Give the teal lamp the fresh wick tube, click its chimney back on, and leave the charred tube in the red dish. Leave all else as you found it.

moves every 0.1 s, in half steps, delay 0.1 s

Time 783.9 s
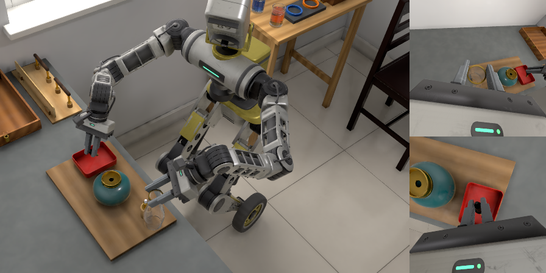C548 R437840526483591463408499540015e443826609 L488792453420557482478500598039e580803496

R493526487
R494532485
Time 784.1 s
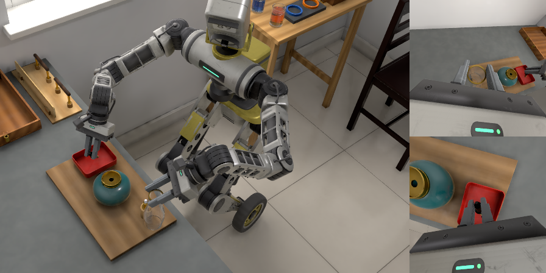C548 R437842525483591463408500540015e443827609 L488792453420557482478500598039e580803496

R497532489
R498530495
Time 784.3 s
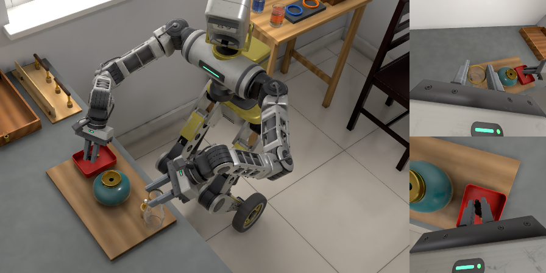C548 R436845524483592463408499540015e444828608 L488792453420557482478500598039e580803496

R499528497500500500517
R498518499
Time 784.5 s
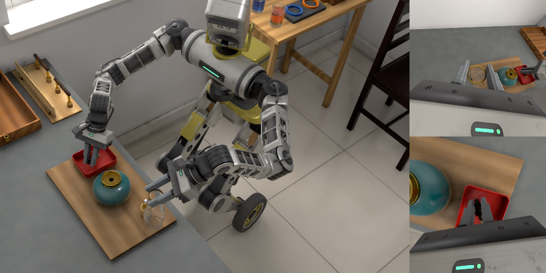C548 R436849523483591463408499540015e444829609 L488792453420557482478500598039e580803496

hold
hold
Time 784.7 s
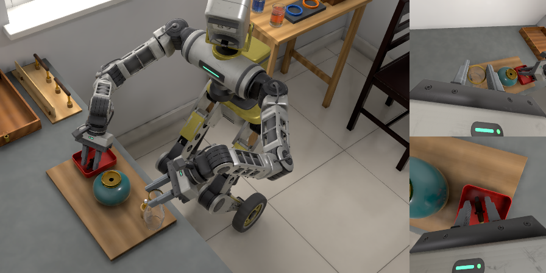C548 R436851523483592463408499540032e444830609 L488792453420557482478500598039e580803496

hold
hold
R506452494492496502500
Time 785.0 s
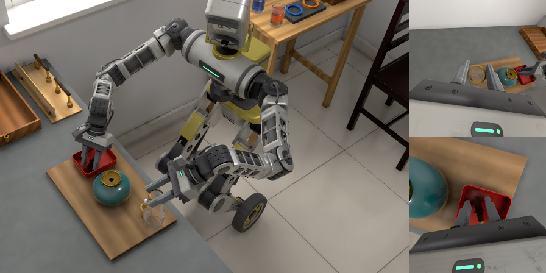C548 R436851523483591463408499540032e444830609 L488792453420557482478500598039e580803496

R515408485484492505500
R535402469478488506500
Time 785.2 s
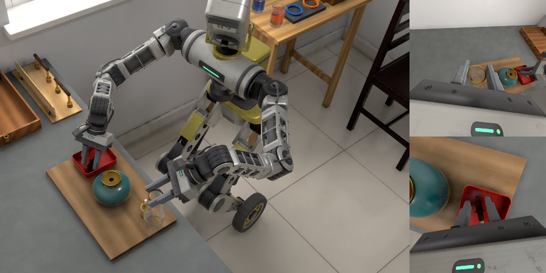C548 R436847522483590461408500539032e444829609 L488792453420557482478500598039e580803496

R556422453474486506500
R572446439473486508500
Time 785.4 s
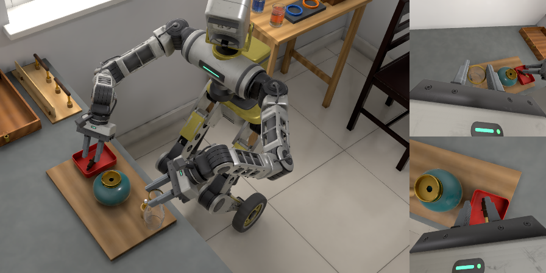C548 R440836519483586453406501535032e444825607 L488792453420557482478500598039e580803496

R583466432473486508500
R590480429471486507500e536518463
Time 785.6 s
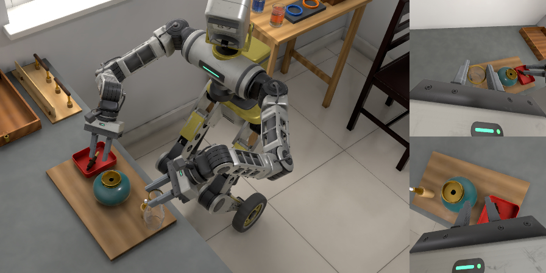C548 R447829513483581443404501530032e445824604 L488792453420557482478500598039e580803496

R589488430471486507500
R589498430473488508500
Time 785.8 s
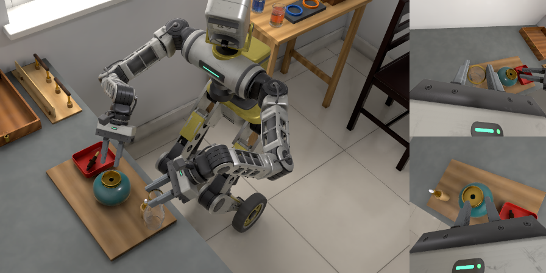C548 R457827505485573434403502524032e449825600 L488792453420557482478500598039e580803496

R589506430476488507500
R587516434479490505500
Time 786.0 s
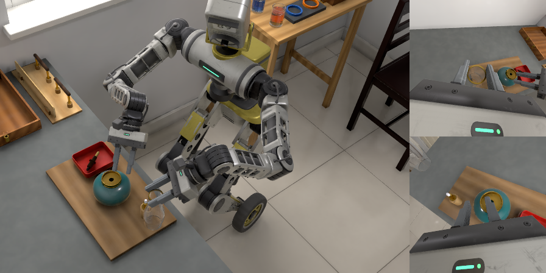C548 R467826497486566426402501520032e454827596 L488792453420557482478500598039e580803496

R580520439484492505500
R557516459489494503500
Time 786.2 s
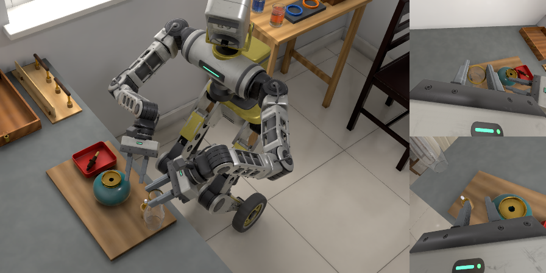C548 R477828490488559420401501515032e459829592 L488792453420557482478500598039e580803496

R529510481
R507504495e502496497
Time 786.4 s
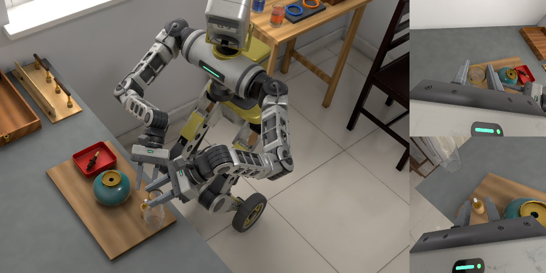C548 R484830484489556418401500513032e463830589 L488792453420557482478500598039e580803496

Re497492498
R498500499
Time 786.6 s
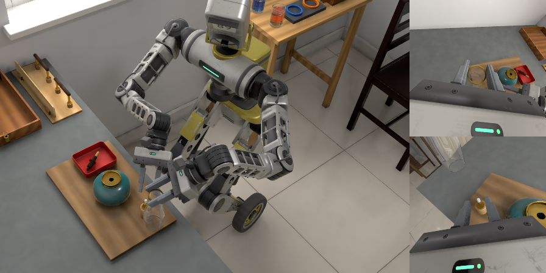C548 R486830484489555417401500513032e464830589 L488792453420557482478500598039e580803496

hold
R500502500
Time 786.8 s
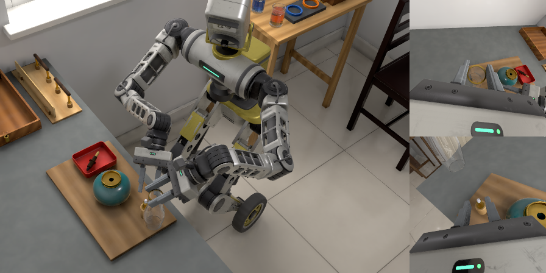C548 R485830484489555417401500513032e463829589 L488792453420557482478500598039e580803496

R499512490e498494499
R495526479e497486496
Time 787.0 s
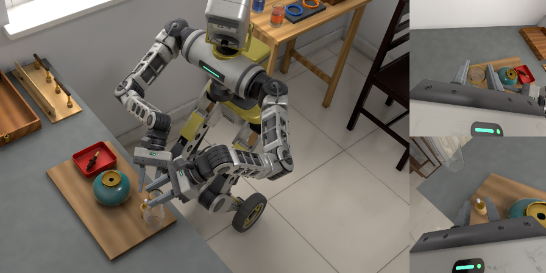C548 R485830484489555417401500513032e463829589 L488792453420557482478500598039e580803496

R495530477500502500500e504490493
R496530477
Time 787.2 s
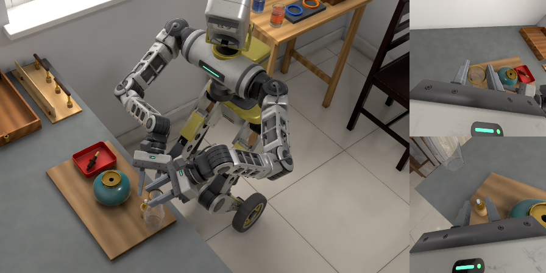C548 R485833481489555418401500513032e463828588 L488792453420557482478500598039e580803496

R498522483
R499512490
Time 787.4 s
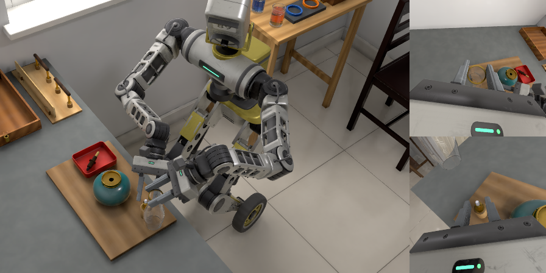C548 R485837479489555418401500514032e464828588 L488792453420557482478500598039e580803496

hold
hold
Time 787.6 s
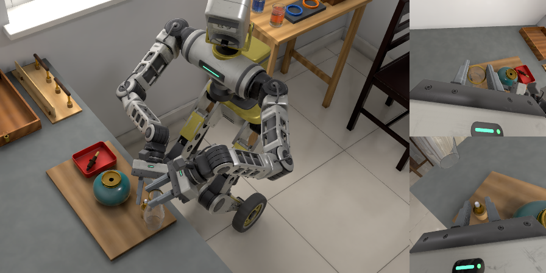C548 R484838477489555417401500514032e465828587 L488792453420557482478500598039e580803496

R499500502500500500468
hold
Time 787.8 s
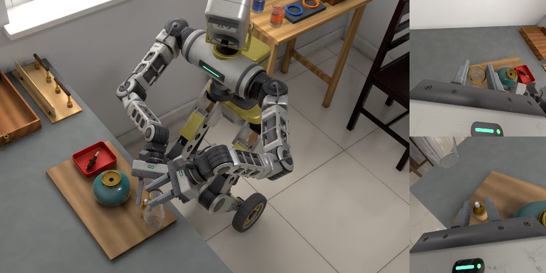C548 R484838477489555417401500514032e465828587 L488792453420557482478500598039e580803496

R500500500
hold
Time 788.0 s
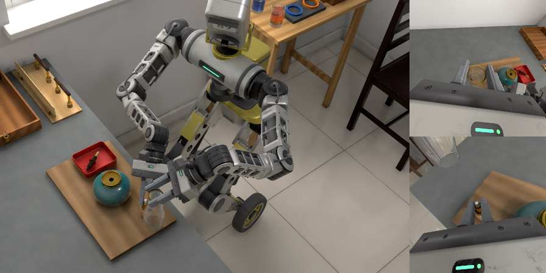C548 R484838478489555417401500514015e465828587 L488792453420557482478500598039e580803496

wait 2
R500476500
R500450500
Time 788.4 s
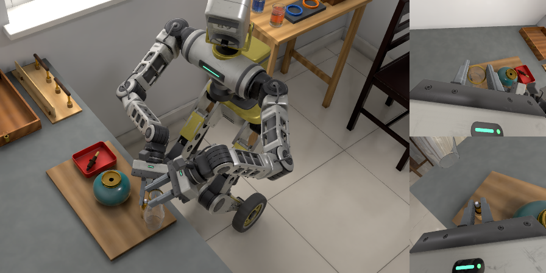C548 R484838477489555418401500514014e465828587 L488792453420557482478500598039e580803496

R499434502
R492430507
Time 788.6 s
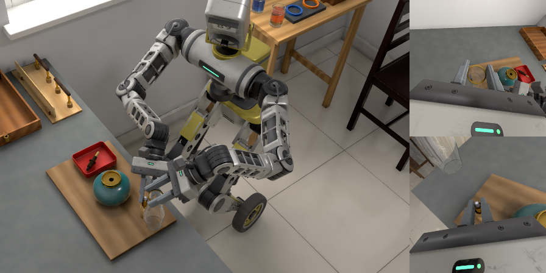C548 R484833477489555417401500514014e465825586 L488792453420557482478500598039e580803496

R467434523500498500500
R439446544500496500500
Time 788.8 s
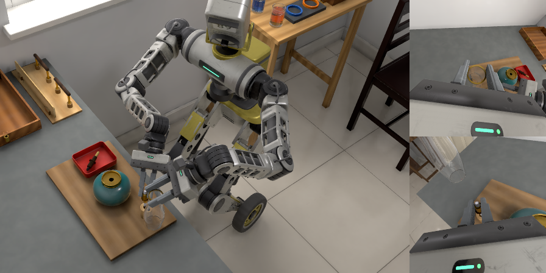C548 R484825478489555418401500514014e464821586 L488792453420557482478500598039e580803496

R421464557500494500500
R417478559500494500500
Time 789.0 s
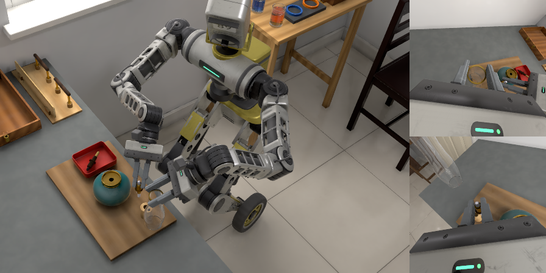C548 R477819483490556417401500512014e459819589 L488792453420557482478500598039e580803496

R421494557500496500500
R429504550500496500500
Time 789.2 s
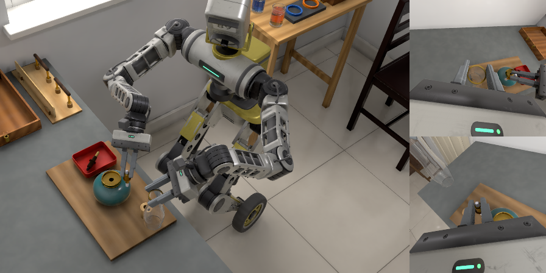C548 R468816489492555417400500510014e452820595 L488792453420557482478500598039e580803496

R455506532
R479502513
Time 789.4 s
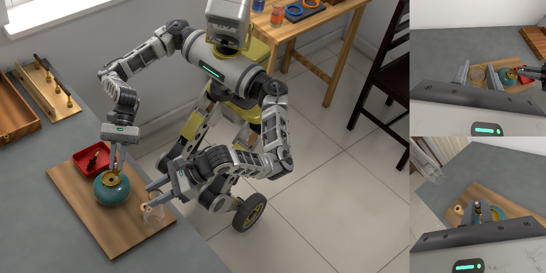C548 R460817495493555417400500508014e447821602 L488792453420557482478500598039e580803496

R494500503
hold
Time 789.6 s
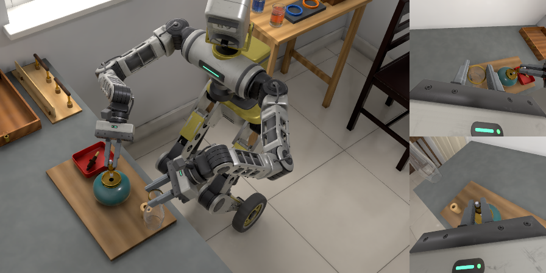C548 R457817497493555417400500508014e445822604 L488792453420557482478500598039e580803496

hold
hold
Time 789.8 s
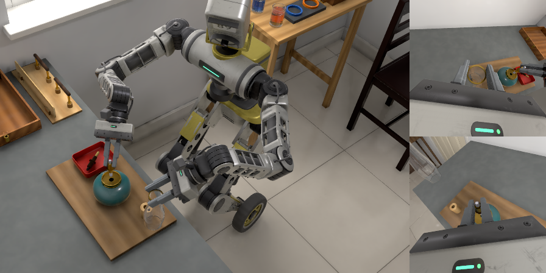C548 R457817497493555417400500508014e445822604 L488792453420557482478500598039e580803496

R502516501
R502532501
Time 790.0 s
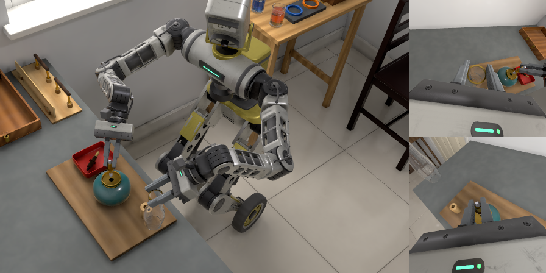C548 R457817497493555417400500508014e445822604 L488792453420557482478500598039e580803496

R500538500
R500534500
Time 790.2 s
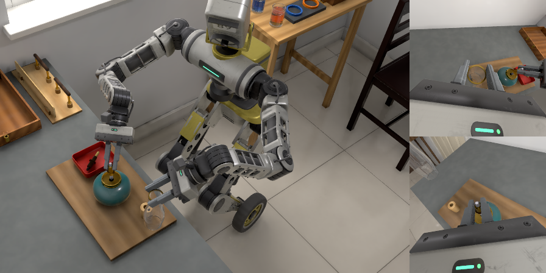C548 R457822497493555417400500508014e445824605 L488792453420557482478500598039e580803496

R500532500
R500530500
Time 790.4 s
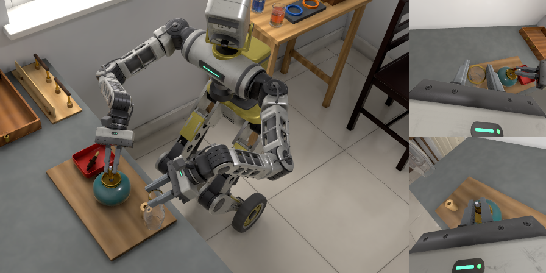C548 R457825497493555417400500508014e445826606 L488792453420557482478500598039e580803496

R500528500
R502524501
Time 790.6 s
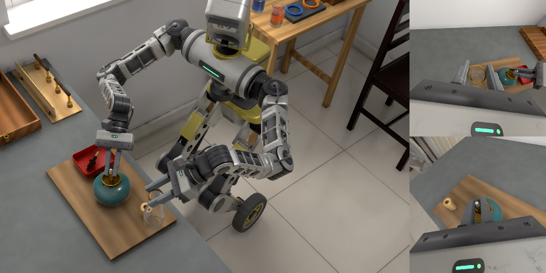C548 R457829497493555417400500508014e445828606 L488792453420557482478500598039e580803496

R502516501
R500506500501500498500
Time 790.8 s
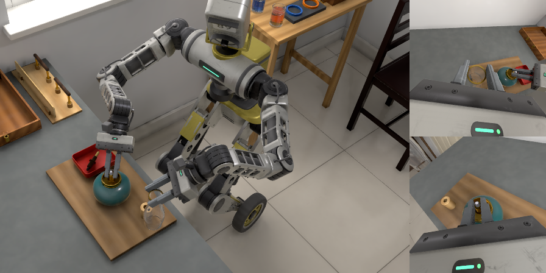C548 R457831497493555417400500508014e446830607 L488792453420557482478500598039e580803496

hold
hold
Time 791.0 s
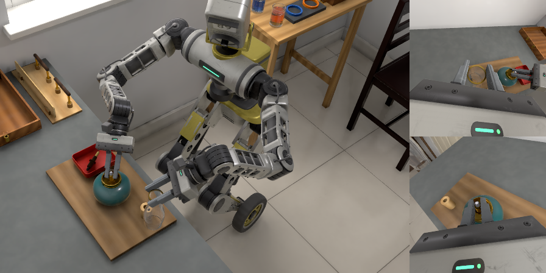C548 R457831497493555417400500508014e446830607 L488792453420557482478500598039e580803496

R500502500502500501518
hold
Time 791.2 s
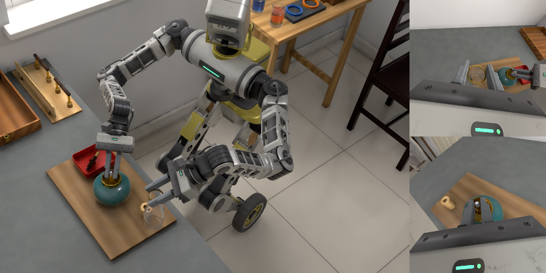C548 R457831497493555417400500508017e446830607 L488792453420557482478500598039e580803496

hold
hold
R501498503 L497500505
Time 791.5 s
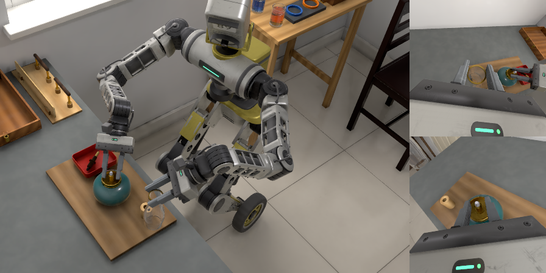C548 R457832497493556417400500508032e446830607 L488792453420557482478500598039e580803496

R502488517 L476502530
R501476535498500499503 L455506557
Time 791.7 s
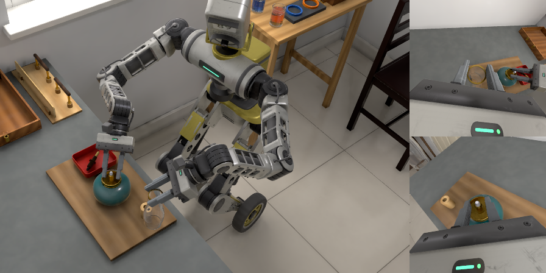C548 R457831498493556417400500508032e446830607 L487792454420557482478500598039e580803496

R500468553 L440508576
R503468568500500500513 L435508585
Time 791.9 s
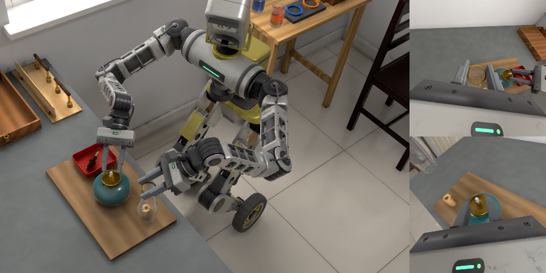C548 R457828502493555417400500508035e444829609 L481793461420557482478500598039e578804497

R499470584 L434510587
R496476594501500498507 L432510586
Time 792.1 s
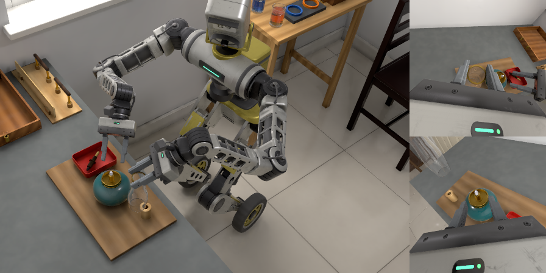C548 R457824511493555417400500508048e441829614 L474794471420557482478500598039e575805497

R495484579 L431510588
R497492555502500501500 L434508587
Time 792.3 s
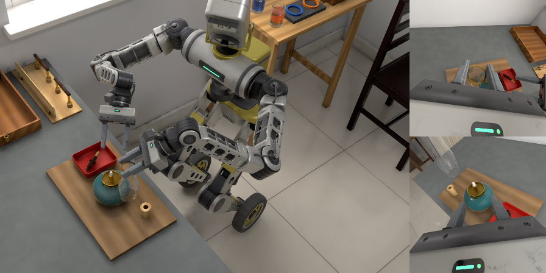C548 R457822521493555417400500508055e438829622 L466795480420557482478500598039e571805498

R499496527 L439508581
L445508570
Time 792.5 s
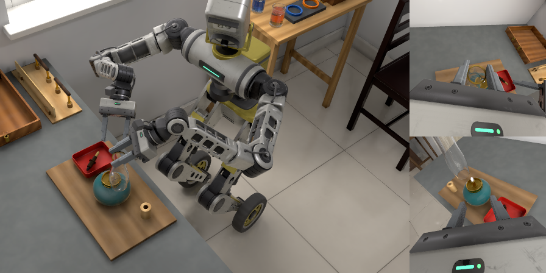C548 R456821526493556417400500508055e436829627 L458796490420557482478500598039e565805499

R500500500 L464504544
L482510524
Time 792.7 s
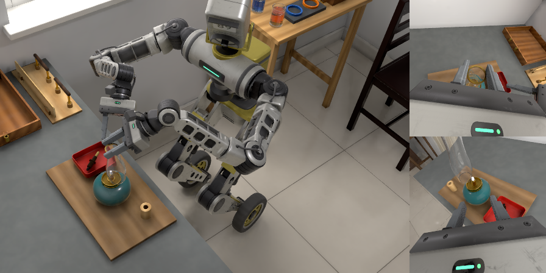C548 R457821526493556417400500508055e436829627 L453796497420556481478502597039e559804501

L494504506
hold
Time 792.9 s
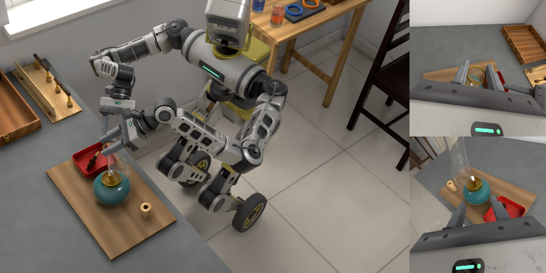C548 R456821526493556417400500508055e436829627 L452797498420557482478500598039e557804501

hold
L503496499
L507492499
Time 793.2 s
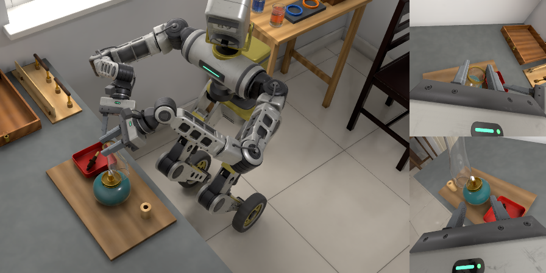C548 R456821526493556417400500508055e436829627 L452797498420557482478500598039e557804502

L508486498
L507480499
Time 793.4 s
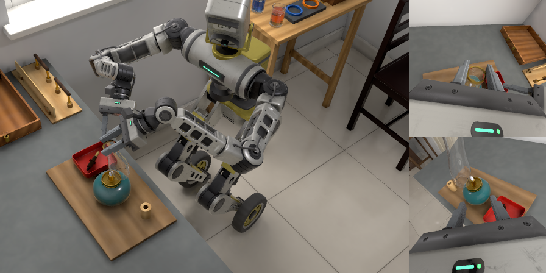C548 R456821526493556417400500508055e436829627 L453797498420557482478500598039e558804501

L503476499499500502500
L498476499499500506500
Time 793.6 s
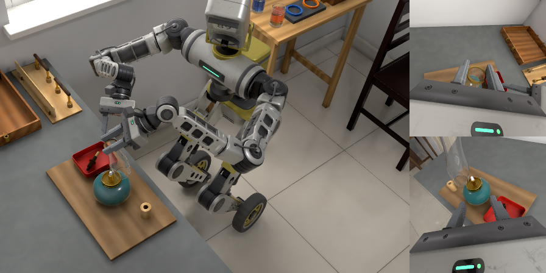C548 R456821526493556417400500508055e436829627 L453795498420557482478500598039e558803501

L496480500502500513500
L494484499503500520500
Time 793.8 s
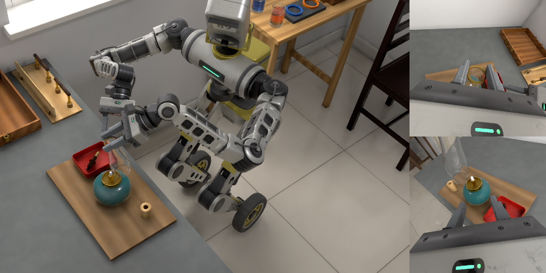C548 R456821526493556417400500508055e436829627 L453792498418555482478500598039e558802501

L494490499503500524500
L494494499504500523500
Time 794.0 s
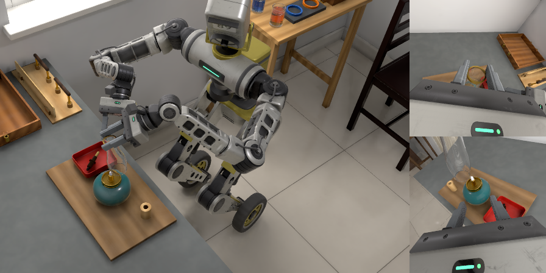C548 R456821526493556417400500508055e436829627 L452790498415549483478497598039e559804501

L498496499502500517500
L500498500501500510500
